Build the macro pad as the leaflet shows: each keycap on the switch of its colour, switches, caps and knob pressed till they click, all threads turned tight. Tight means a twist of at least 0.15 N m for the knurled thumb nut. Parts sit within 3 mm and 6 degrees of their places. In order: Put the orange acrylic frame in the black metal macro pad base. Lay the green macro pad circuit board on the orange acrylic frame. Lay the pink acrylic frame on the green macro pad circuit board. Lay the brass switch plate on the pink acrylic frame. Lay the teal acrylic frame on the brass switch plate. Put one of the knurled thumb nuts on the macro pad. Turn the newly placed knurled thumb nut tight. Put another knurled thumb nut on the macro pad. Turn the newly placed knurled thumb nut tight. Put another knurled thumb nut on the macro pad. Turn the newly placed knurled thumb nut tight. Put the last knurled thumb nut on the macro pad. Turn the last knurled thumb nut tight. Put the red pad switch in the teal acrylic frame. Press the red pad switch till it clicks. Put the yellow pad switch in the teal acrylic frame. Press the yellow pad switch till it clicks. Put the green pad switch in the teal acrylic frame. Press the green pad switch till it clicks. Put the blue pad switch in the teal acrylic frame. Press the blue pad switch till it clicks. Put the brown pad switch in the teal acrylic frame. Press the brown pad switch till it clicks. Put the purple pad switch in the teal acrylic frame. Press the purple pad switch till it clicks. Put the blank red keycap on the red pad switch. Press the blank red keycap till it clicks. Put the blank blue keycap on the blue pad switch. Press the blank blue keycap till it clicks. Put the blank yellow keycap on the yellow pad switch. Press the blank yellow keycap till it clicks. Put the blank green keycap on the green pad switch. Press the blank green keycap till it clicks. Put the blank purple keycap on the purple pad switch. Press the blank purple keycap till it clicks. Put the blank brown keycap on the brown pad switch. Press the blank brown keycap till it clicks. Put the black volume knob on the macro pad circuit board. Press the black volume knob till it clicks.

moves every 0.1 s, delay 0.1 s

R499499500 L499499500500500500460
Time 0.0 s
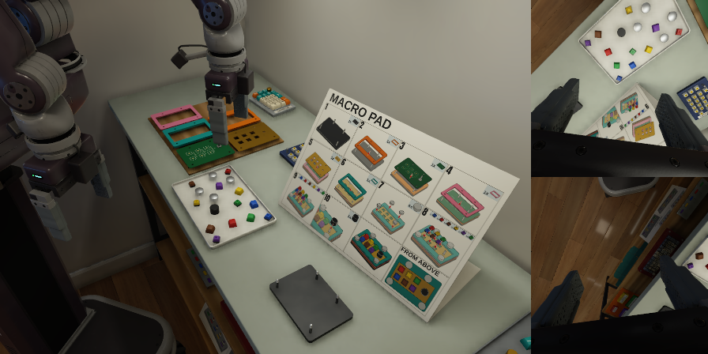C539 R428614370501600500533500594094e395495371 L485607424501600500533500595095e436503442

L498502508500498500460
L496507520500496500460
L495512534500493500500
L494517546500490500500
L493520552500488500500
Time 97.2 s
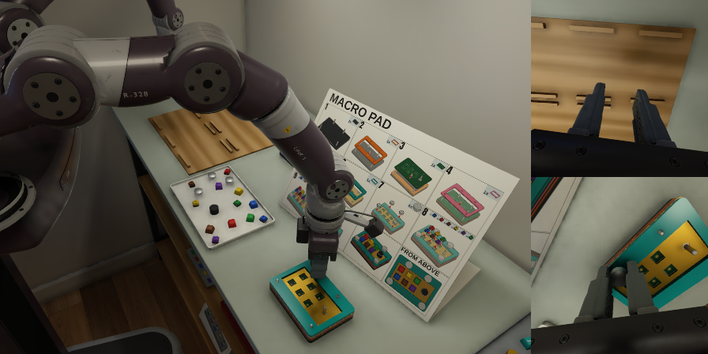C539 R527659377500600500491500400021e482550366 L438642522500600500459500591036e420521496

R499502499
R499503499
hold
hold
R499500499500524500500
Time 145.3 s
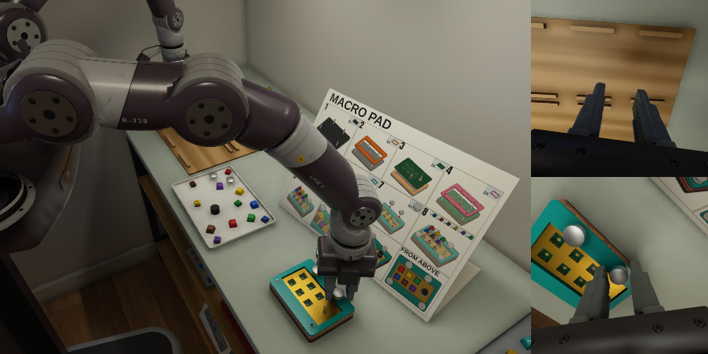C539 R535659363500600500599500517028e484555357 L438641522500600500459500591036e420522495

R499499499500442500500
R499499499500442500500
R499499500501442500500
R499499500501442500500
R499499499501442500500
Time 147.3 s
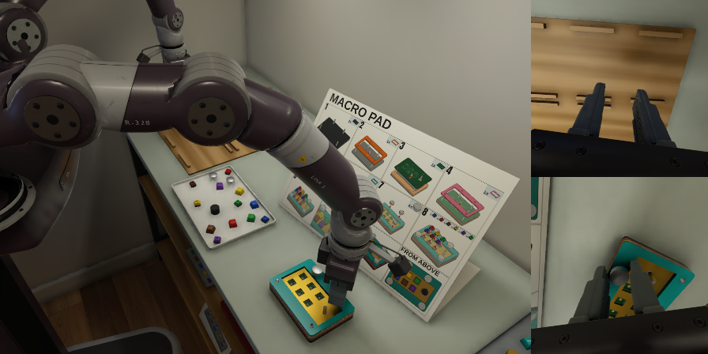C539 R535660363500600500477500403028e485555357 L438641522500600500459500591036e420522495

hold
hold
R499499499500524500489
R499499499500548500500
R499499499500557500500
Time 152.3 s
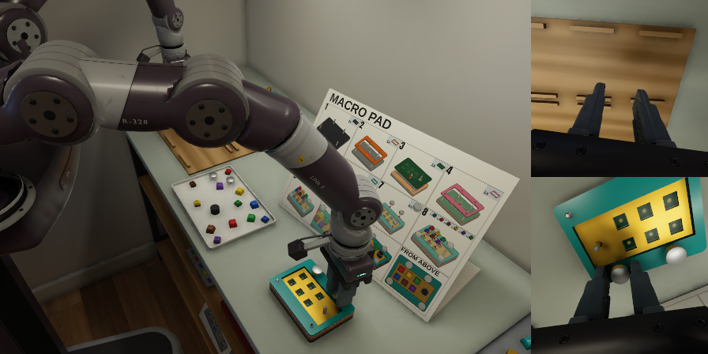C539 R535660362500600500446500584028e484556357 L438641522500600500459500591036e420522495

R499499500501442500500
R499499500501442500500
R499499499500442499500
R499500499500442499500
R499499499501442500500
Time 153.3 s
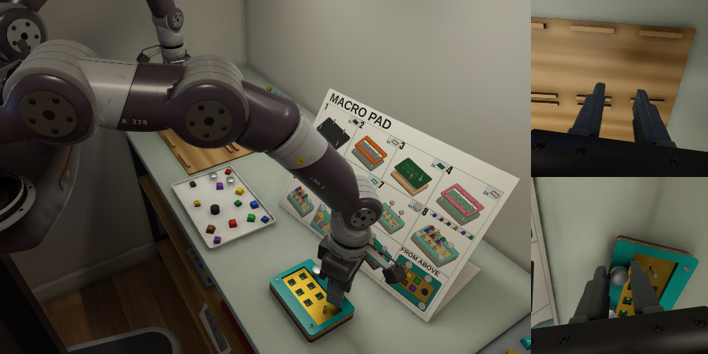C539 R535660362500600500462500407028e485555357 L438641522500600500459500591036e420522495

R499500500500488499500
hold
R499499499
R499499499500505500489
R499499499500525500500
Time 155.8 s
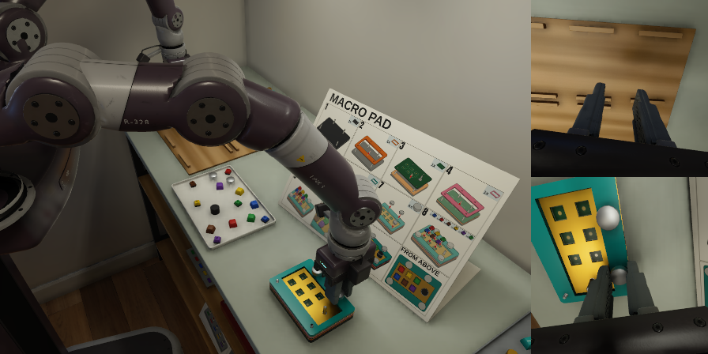C539 R535660363500600500594500533021e485556357 L438641522500600500459500591036e420522495

R500499498499558499500
R499499498499558500500
R499499498499558500500
R499499499499557500500
R499499499499554500500
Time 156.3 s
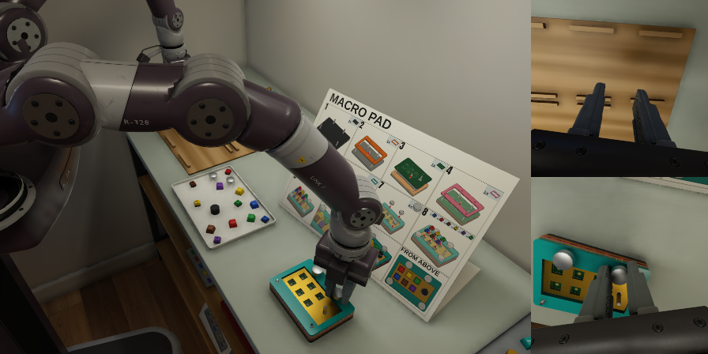C539 R535660363499600500573501431021e485555357 L438642522500600500459500591036e420522495

R499499499499534500500
R499499499500512499500
hold
R499499499500500500500
hold
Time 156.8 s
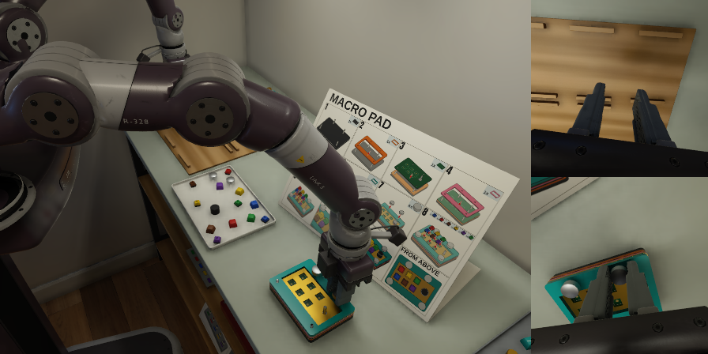C539 R535660363500600501539500408021e485555357 L438641522500600500459500591036e420522495

hold
R499499499500476500510
R499499499500452500507
R499499499501443500500
R499499499501443500500
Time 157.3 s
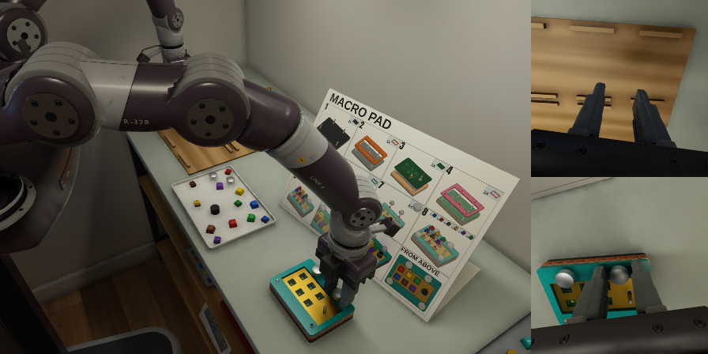C539 R535660363500600500576500435028e484555357 L438641522500600500459500591036e420522495

R499499499501443500500
R499499499501443500500
R499499499501443500500
R499499499501443500500
R499499500501443500500
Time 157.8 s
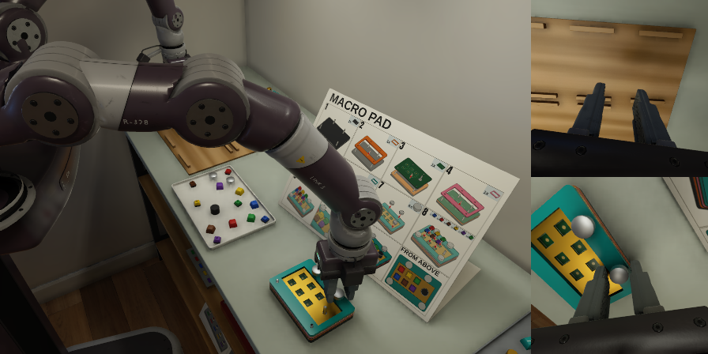C539 R535660363500600500593500536028e484555357 L438641522500600500459500591036e420522495

R499499500501443500500
R499500499500443500500
R499500499500443500500
R499499499501443500500
R499499499501443500500
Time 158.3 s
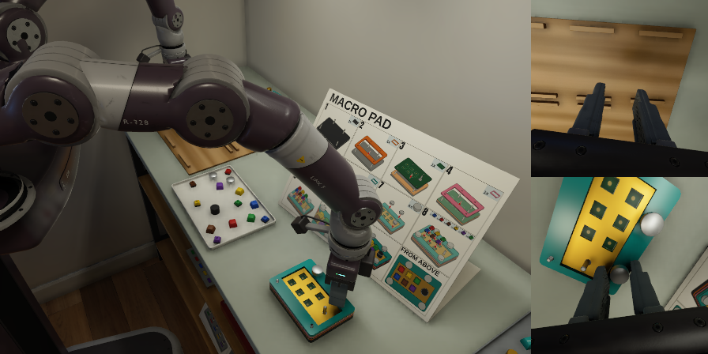C539 R535660363500600500513500599028e484556357 L438641522500600500459500591036e420522495

R499499499501443500500
R499499500501443500500
R499499499501443500500
R499499499501443500500
R499499499501443500500
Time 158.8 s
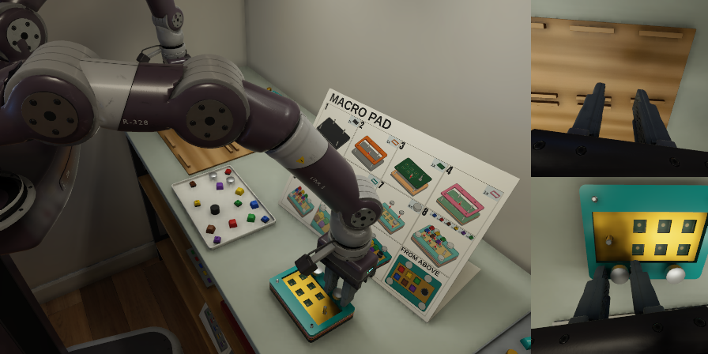C539 R535660363499600500419499558028e484556357 L438641522500600500459500591036e420522495

R499499499501443499500
R499499499501442499500
R499499499500443500500
R499499500500444500500
R499499500501443500500
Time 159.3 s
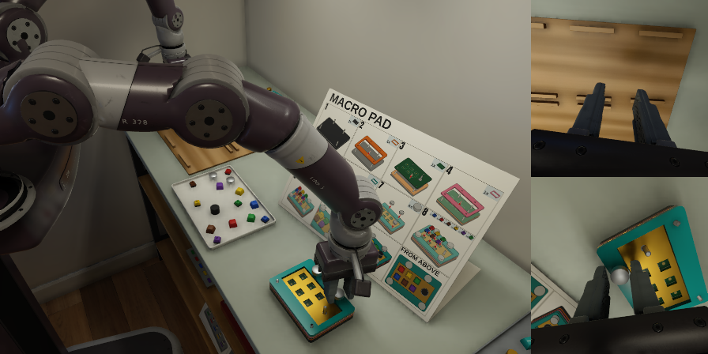C539 R535660363499600500410499456028e484556357 L438641522500600500459500591036e420522495

R499499499501443499500
R499500499501447499500
R499499499501467500500
R499499499500488500500
hold
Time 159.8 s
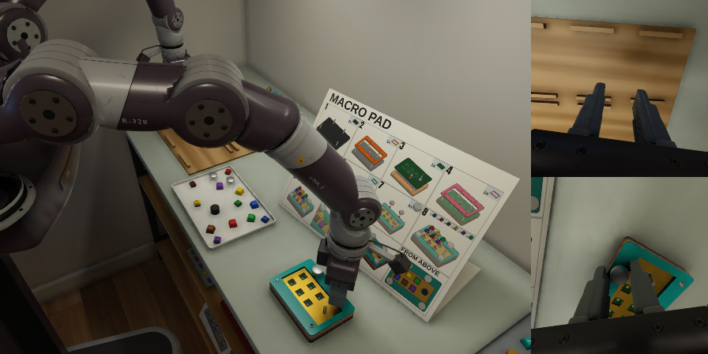C539 R535660363500600500472500404028e484556357 L438641522500600500459500591036e420522495

hold
R499499500500524500486
R499499500500548500500
R499500500500556500500
R499499500499557500500
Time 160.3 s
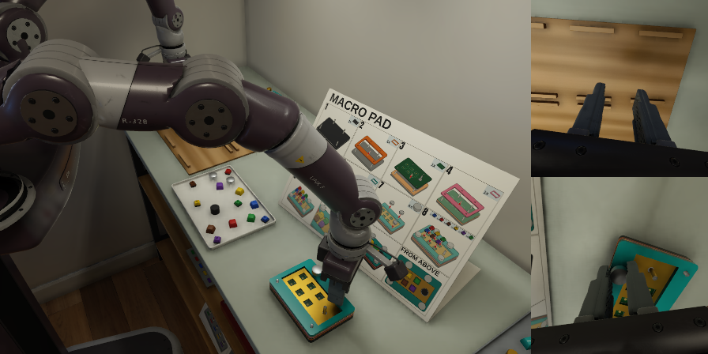C539 R535660363500600500433500426021e484556357 L438641522500600500459500591036e420522495

R499500500499557500500
R499500500500557500500
R499500500500557500500
R499499500500558500500e503499501 Le501501499
R499499500500557500500
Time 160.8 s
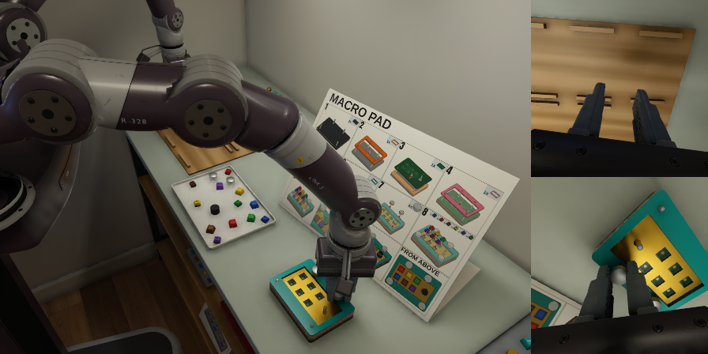C539 R535660363500600500403500524021e484555357 L438641521500600500459500591036e420522495

R499499500499557500500
R499499500499557500500
R500499500500556500500
R500499500500557500500
R500499500500557500500
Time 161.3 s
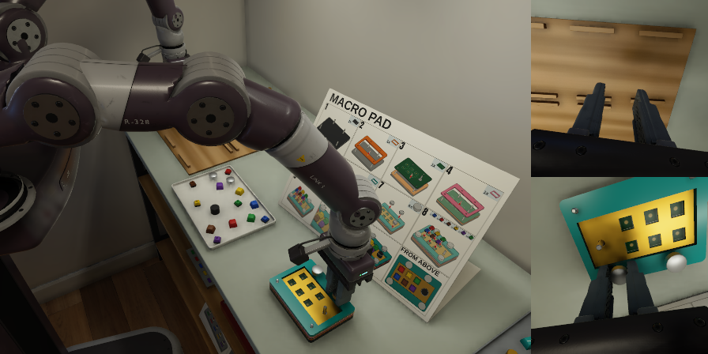C539 R535660363500600500475500597021e485555357 L438641522500600500459500591036e420522495

R500499500499557500500
R500499500499557500500
R499499500500558499500
R499499500500558499500
R499499500500559500500
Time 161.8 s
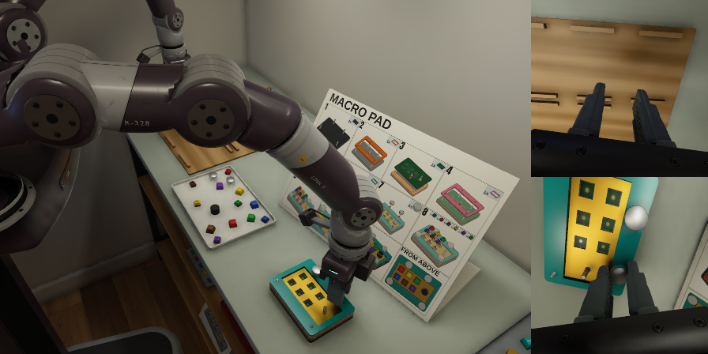C539 R535660363500600500573500568022e485555357 L438641521500600500459500591036e420522495

R499499500499558500500
R499499500499558500500
R500499499499558500500
R499499499500558500500
R499499499500558499500
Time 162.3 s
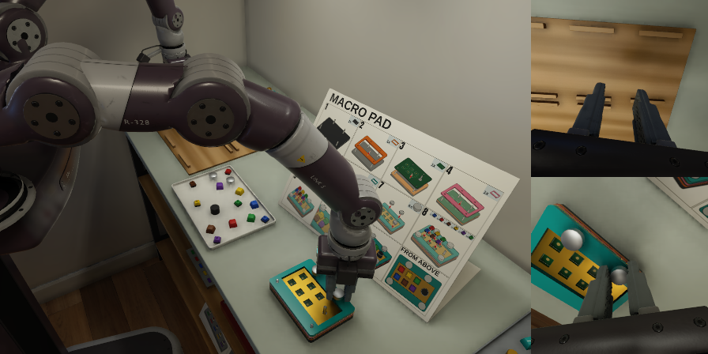C539 R535660363499600500595501468021e485556357 L438641522500600500459500591036e420522495

R499500499499558500500
R499500499499553500500
R499500499499534500500
R499499499500512500500
hold
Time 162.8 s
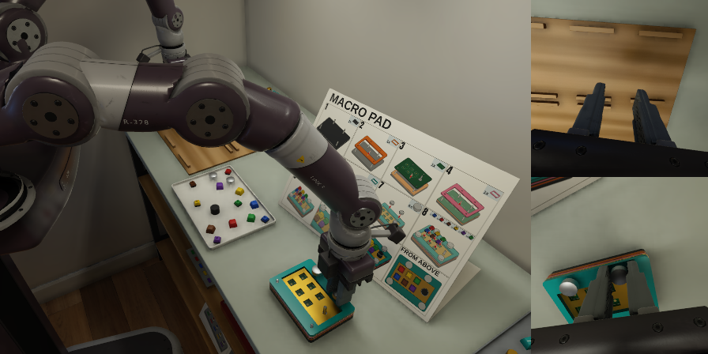C539 R535660363500600500540500408021e484556357 L438641522500600500459500591036e420522495

hold
R499499499500500500510
R499499499500500500507
hold
hold
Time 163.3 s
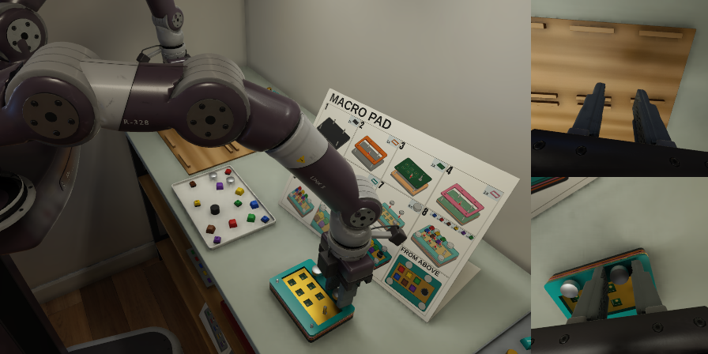C539 R535660363500600500539500408028e484556357 L438641522500600500459500591036e420522495

R498493501500497500500
R497481504500491500500
R490477514501479500500
R480485529501464500500
R473493540500454500500
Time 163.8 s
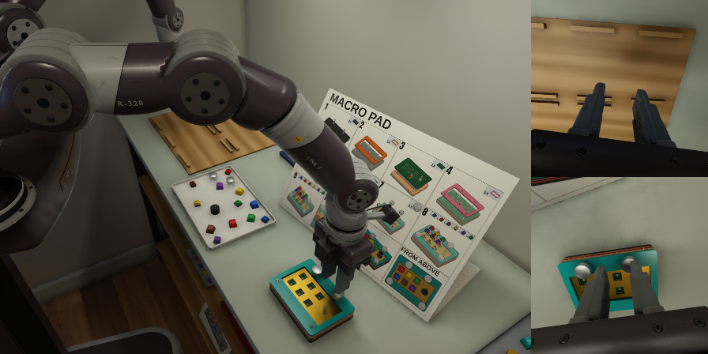C539 R531653370500600500566500425028e482547361 L438641521500600500459500591036e420522495

R471497545500450500500
R470499546501450501500
R470499546501450501500
R470499545501450501500
R470499546501450500500
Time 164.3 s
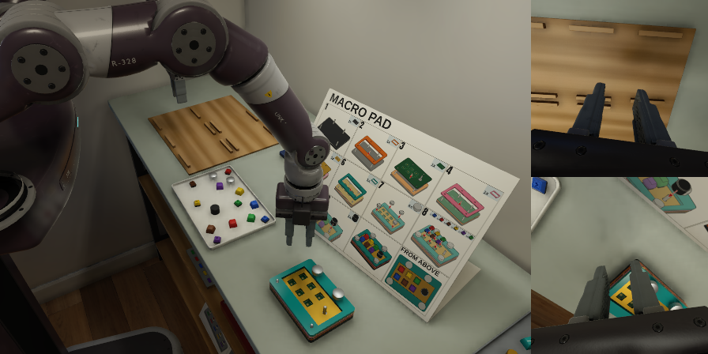C539 R515652395500600500600500510028e475541378 L438642522500600500459500591036e420522495

R470500546501450500500
R471499546501450501500
R470499546501450501500
R471500545501451501500
R471500545501450501500
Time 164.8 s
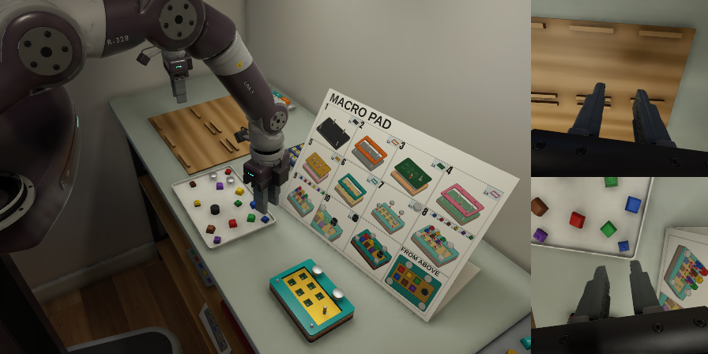C539 R499652420500600499551500586028e465540394 L438642522500600500459500591036e420522495

R470499546501450501500
R471499547501450500500
R471500546501450501500
R472503544501450501500
R475510539501452501500
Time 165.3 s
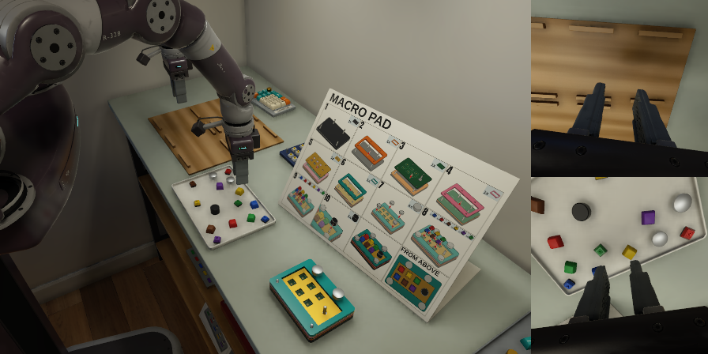C539 R484653446500600499459501591028e454545408 L438641522500600500459500591036e420522495

R480516529501459501500
R488520516501473500500
R495517506501486500500
R499508501501495500500
hold
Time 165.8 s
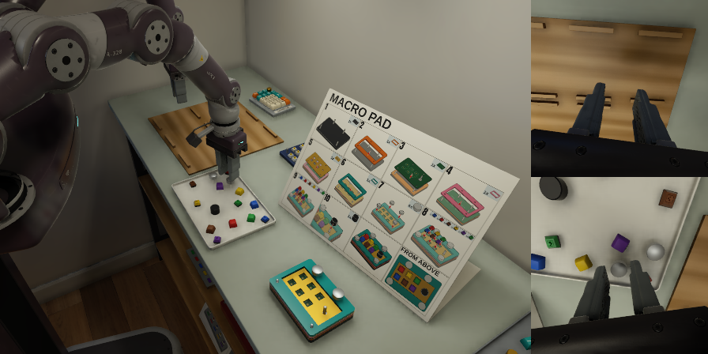C539 R478661455500600499423500564028e450555413 L438641522500600500459500591036e420522494

hold
hold
R500505498501500500503
R500510497
R500511498
R500509499
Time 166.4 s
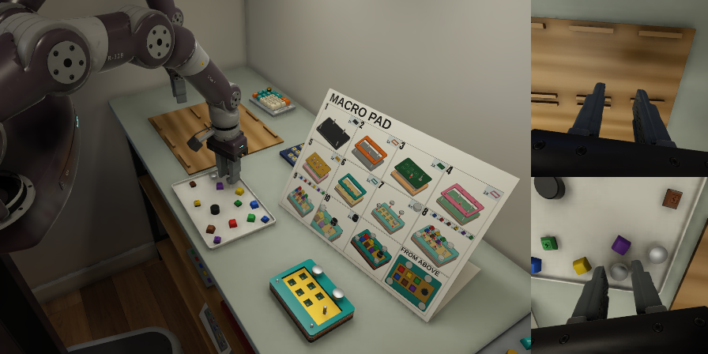C539 R478664454500600500423500564031e450558413 L438642522500600500459500591036e420522495

R500508499
R499506498
R499503499
hold
hold
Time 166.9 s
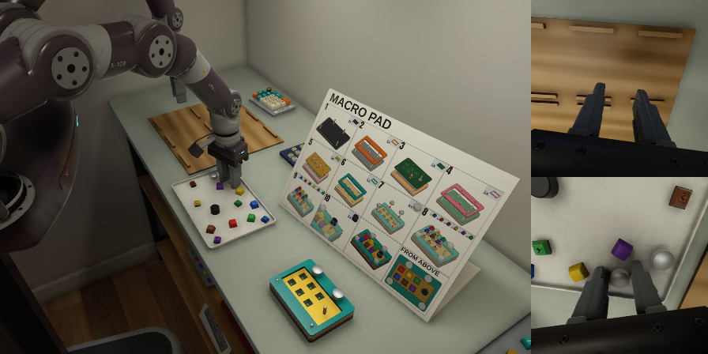C539 R478667454500600501423500564031e450561413 L438641522500600500459500591036e420522495

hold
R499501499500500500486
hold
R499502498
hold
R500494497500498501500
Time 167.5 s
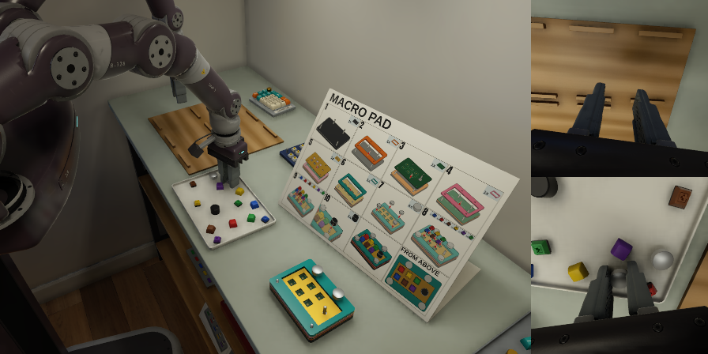C539 R478667455500600501423500564021e450561413 L438641522500600500459500591036e420522495

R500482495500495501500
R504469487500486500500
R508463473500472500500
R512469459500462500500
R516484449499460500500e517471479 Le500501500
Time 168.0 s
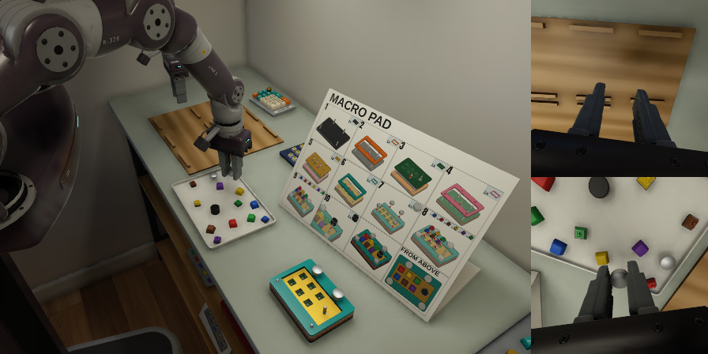C539 R482653444500600502405500531022e453544407 L438641522500600500459500591036e420522495

R518495444499461500500
R519499443499461500500
R518500443499461500500
R518500443500461500500
R518499443500461500500
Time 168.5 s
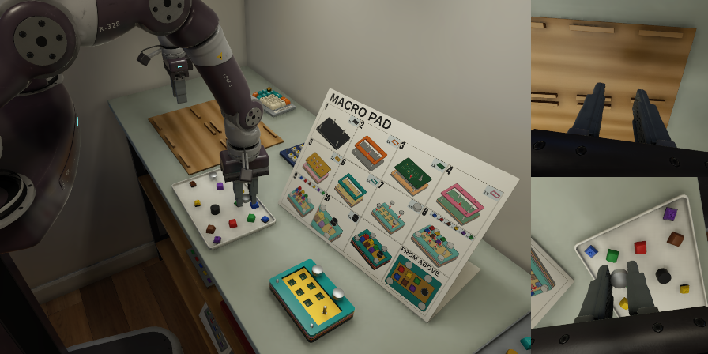C539 R492653414500600501409500459021e464535392 L438642522500600500459500591036e420522494

R518499442500461500500
R519499442500461500500
R518500443500461499500
R518500444500461499500
R518500445500462500500
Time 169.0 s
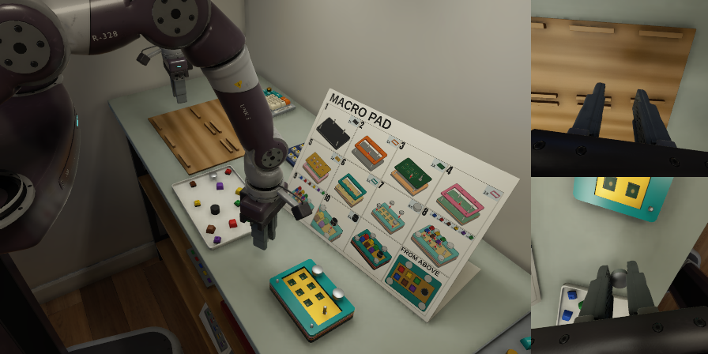C539 R503653384500600501459501409021e473533372 L438641522500600500459500591036e420522495

R514505455499469500500
R508514473499479499500
R503515488500489499500
R500508496
hold
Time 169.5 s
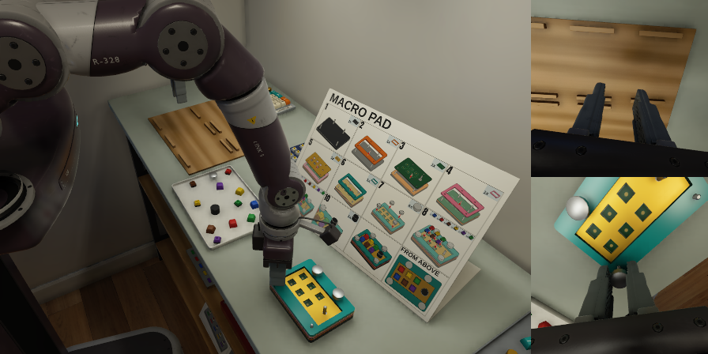C539 R508658371500600501492501400021e477538364 L438641522500600500459500591036e419522495

hold
hold
R500500500
R501501500
R500502500
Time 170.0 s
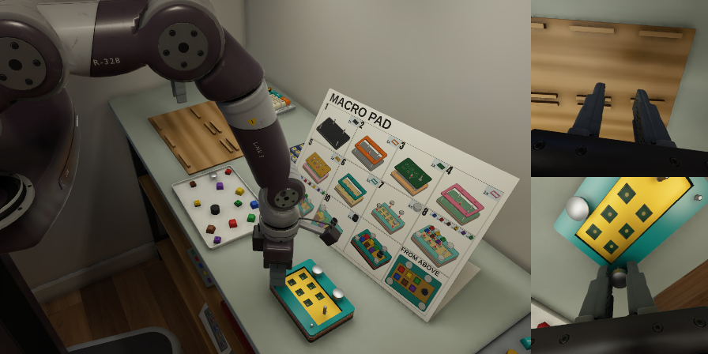C539 R508658372500600501492501400021e477538364 L438641522500600500459500591036e420522495

R499503499
R499503499
R500503499
R500503499
R499502499
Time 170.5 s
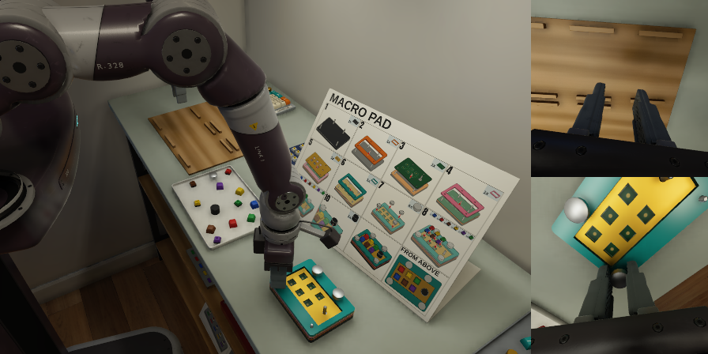C539 R508660372500600501492501400021e478540364 L438641522500600500459500591036e420522495

R499501499
hold
hold
R499500499499524500500
R499500499499548500500
R499500499499557500500
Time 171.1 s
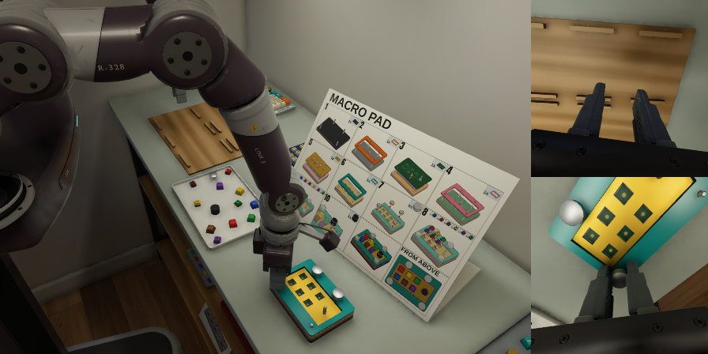C539 R508660371500600500468500405021e478541364 L438641522500600500459500591036e420522495

R498500499499558500500
R498500499499558500500
R498500499499558500500
R498500499500558500500
R498500500500558500500
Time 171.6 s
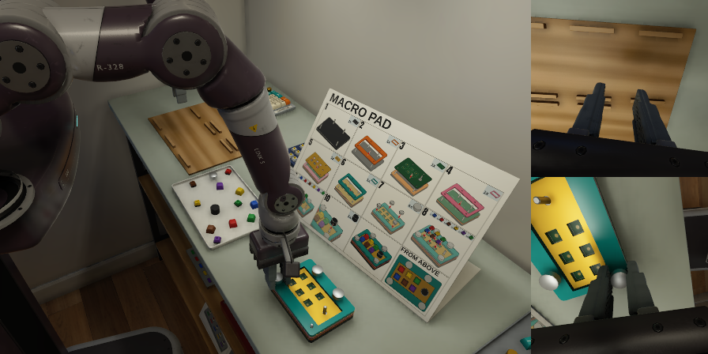C539 R507660371500600500401500485021e478540364 L438641522500600500459500591036e420522495

R498500500500558500500
R498500500500558500500
R499500500499558500500
R499499500499558500500
R499500500500558500500
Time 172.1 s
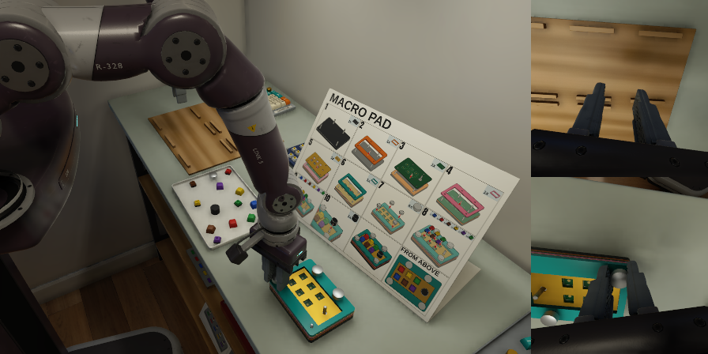C539 R507661371500600499441500581021e478540365 L438641522500600500459500591036e420522495

R499500501500557500500
R500500500500557500500
R500500500500558500500
R500500500499558500500
R500500500499558500500
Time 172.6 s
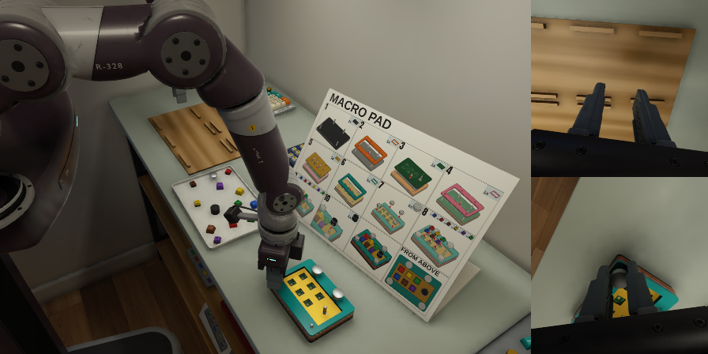C539 R507661372499600500545500589021e478541365 L438641522500600500459500591036e420522495

R500499500499558499500
R500499500499558499500
R500499499500558500500
R500499499500558500500
R500499499499558500500
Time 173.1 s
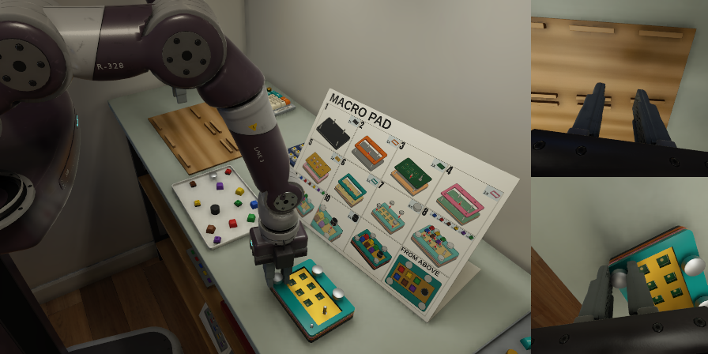C539 R507661372500600500600500501021e477541365 L438641522500600500459500591036e420522495

R500499499499557500500
R500499499499558499500
R500499499499554499500
R499499499500534500500
R499499499500512500500
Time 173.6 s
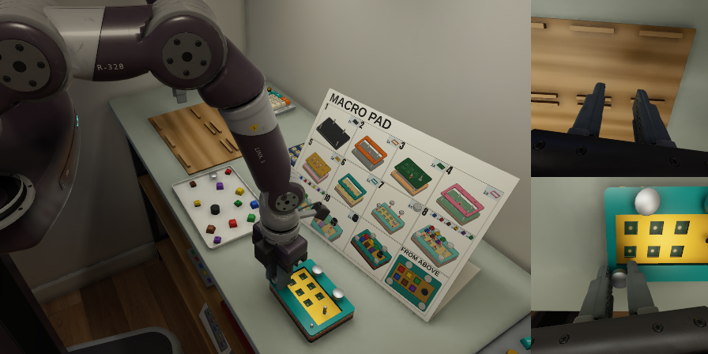C539 R508661372500600500553500415021e478541365 L438641522500600500459500591036e420522495

hold
hold
R498499499500476500510
R498499498501452500507
R498499498501443500500
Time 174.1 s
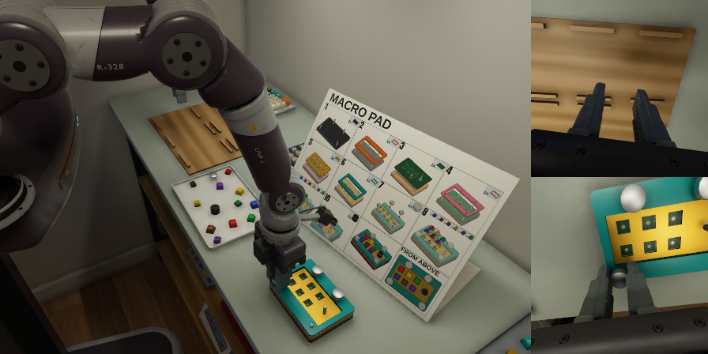C539 R507661372500600500569500428030e477541365 L438641522500600500459500591036e419522495

R499499499501442500500
R499499499501442500500
R499499499501442500500
R499499499500441500500
R500499499500441500500
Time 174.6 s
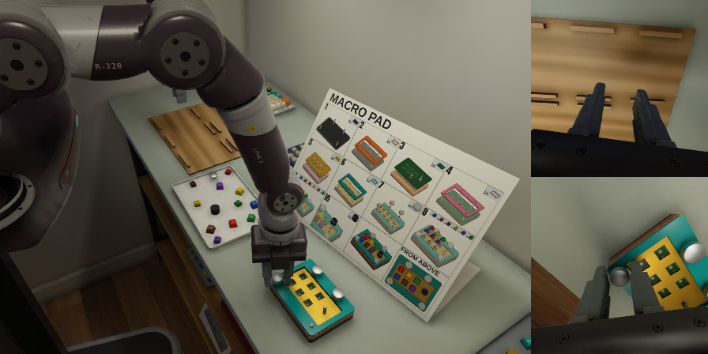C539 R507660372500600500596500528028e477541365 L438641522500600500459500591036e420522495

R500498499501443500500
R499499499501443500500
R499499499501442500500
R499499499501442501500
R499499499500442500500
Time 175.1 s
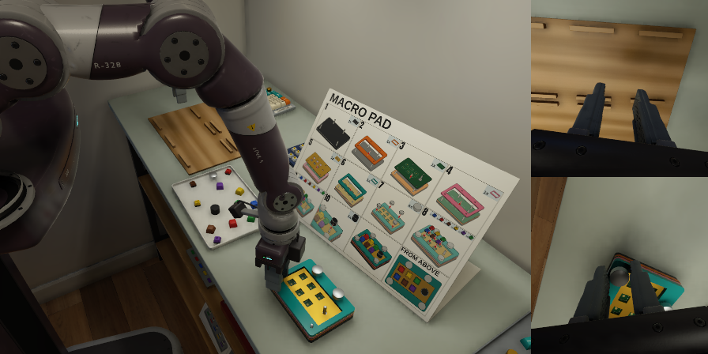C539 R507660372500600500519500598028e477540364 L438641522500600500459500591036e420522495

R499499499500442500500
R499499499501442500500
R499499499501442500500
R499499499500443500500
R499499499500443500500
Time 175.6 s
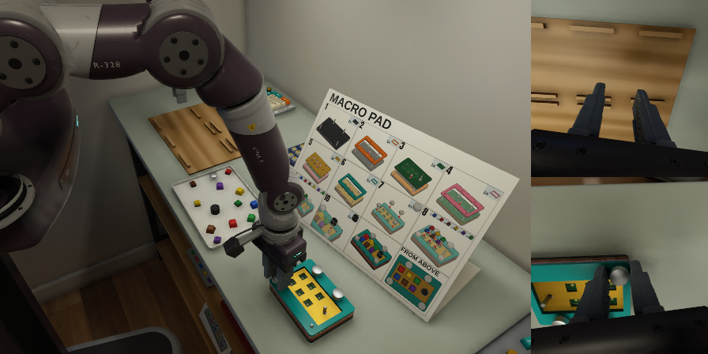C539 R507660372500600500421500562028e477540365 L438641522500600500459500591036e420522495

R499499499501442500500
R500498499501442500500
R500498499501442500500
R499499499501442500500e504499501 Le501501499
R499499499501442500500
